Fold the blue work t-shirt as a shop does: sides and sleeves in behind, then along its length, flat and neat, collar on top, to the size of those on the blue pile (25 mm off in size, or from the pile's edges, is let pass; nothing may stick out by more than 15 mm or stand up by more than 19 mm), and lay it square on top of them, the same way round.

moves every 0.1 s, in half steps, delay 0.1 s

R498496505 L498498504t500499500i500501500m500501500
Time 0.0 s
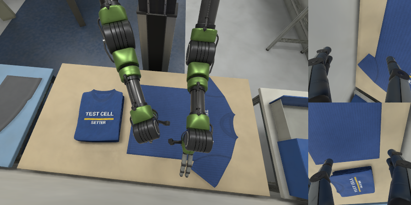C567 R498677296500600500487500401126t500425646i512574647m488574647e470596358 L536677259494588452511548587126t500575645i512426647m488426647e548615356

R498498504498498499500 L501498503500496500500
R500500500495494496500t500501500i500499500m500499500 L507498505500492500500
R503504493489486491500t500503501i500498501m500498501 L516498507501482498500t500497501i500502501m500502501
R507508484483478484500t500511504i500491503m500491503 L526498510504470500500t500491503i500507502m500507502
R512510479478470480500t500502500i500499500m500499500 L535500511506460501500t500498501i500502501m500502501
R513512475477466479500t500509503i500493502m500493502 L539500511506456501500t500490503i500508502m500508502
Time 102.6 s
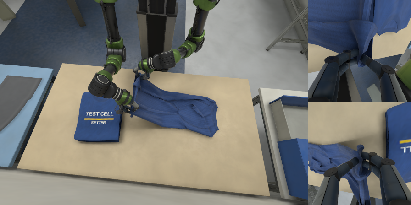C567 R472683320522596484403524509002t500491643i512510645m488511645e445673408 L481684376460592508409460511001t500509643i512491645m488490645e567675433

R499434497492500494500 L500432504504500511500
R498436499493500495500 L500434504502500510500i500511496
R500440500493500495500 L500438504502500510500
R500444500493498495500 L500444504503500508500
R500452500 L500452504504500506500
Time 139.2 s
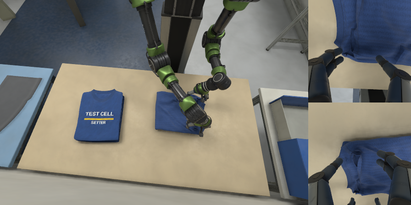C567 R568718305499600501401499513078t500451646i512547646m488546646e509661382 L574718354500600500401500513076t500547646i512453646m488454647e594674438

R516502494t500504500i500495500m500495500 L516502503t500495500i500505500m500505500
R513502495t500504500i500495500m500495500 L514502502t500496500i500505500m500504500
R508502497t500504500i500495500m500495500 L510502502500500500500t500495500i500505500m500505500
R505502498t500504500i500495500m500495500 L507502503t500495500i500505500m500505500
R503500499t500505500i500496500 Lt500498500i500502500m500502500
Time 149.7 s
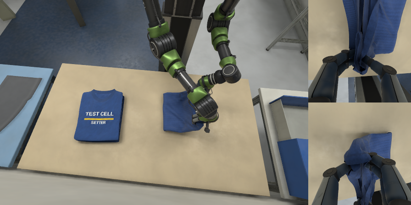C567 R562696307485599502402485512003t500491642i512511645m488511645e509632384 L568696354486599499402486512007t500511643i512487645m488486645e595643440

R420418508499502487500 L425418511487502494500
R413416509499504487500 L418416512487502494500
R406416509499504487500t500512495 L413416509487504494500
R402422509498504486500 L411420509488504492500
R398426507498506486500i500490496 L407424507490504493500
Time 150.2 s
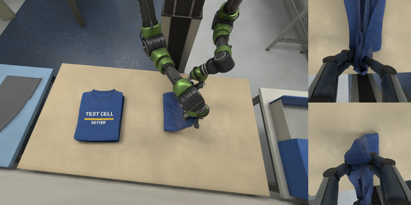C567 R546680309494600501401494514003t500491642i512511645m488511645e499637390 L553680355491599491401492514007t500511643i512487645m488486645e602643438

R392430502498506486500m500489496 L403428503491506491500
R387432498498508484500 L399430497490508489500
R381434491498510484500i500489496 L397434490490510487500
R379438488498510486500 L397438485490510487500
R378444483498512486500 L399444481490512487500
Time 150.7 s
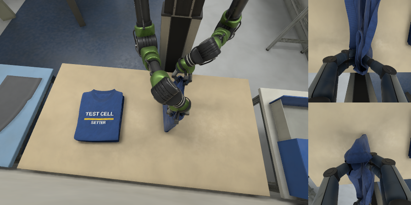C567 R525667308505600499402505519003t500490643i512510645m488511645e490640393 L534667355498599484402501519007t500511643i512487645m488486645e599646421

R380450484498514486500t500513494m500488495 L400450480491514485500
R382458480498516486500 L406458476491516485500
R383464477497516488500 L410464471492516483500
R383470472497518488500 L415470465492520483500
R383474468496522489500 L417472456492522483500
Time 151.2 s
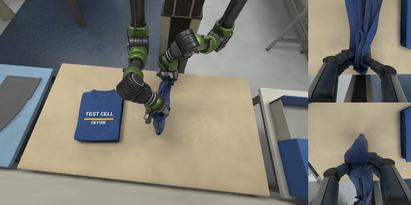C567 R502658304515599496405516528003t500490643i512510645m488511645e481639391 L515658349507597478405513528007t500511643i512488645m488486645e582645405

R383478463496526489500 L421476447492526483500
R383480459496528489500 L425478443492528483500
R386482456494530489500 L432482437490530483500
R392484457494532489500 L438484433488532482500
R399486455491534490500 L448486431488534482500
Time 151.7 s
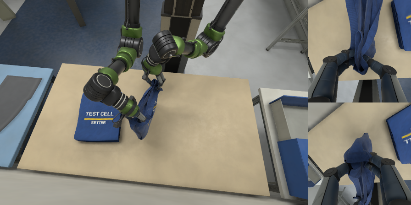C567 R479654296522597490413524543003t500490643i512510645m488511645e472636387 L500654338514595471414526544007t500511643i512488645m488486645e565639392

R407488459491534490500 L455488430487536481500
R413490459490536489500 L463490427485536480500
R417492461489538486500 L467492422484538477500
R423492461489540486500 L472492420484538477500
R427494463486542487500 L476494417482540477500
